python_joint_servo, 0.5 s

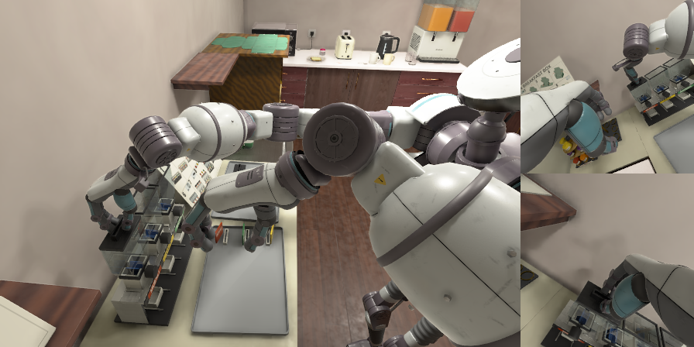R joints 108 16 -73 61 -130 81 -126, 972 -40 341, 5 2 -100, 98 -20 4, 9, tips 21 44 153, 33 74 154, 9 73 154. L joints 125 54 -80 109 76 -77 46, 716 187 491, 16 -3 -99, -97 20 -16, 50, tips 21 -23 153, 34 -93 154, 9 -93 154. Torso joints 519. Base. Camera 727 517 867, -15 -79 -59, -98 18 1
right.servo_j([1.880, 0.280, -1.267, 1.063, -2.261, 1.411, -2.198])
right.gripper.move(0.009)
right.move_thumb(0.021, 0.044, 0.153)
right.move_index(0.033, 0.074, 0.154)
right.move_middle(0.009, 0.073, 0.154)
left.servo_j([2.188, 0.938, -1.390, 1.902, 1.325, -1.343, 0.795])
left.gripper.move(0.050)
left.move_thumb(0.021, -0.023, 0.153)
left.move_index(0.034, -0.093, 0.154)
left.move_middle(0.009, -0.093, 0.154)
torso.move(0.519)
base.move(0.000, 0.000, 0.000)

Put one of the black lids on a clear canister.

right.servo_j([1.880, 0.280, -1.267, 1.064, -2.262, 1.411, -2.197])
right.gripper.move(0.019)
right.move_thumb(0.021, 0.037, 0.153)
right.move_index(0.033, 0.081, 0.154)
right.move_middle(0.009, 0.080, 0.154)
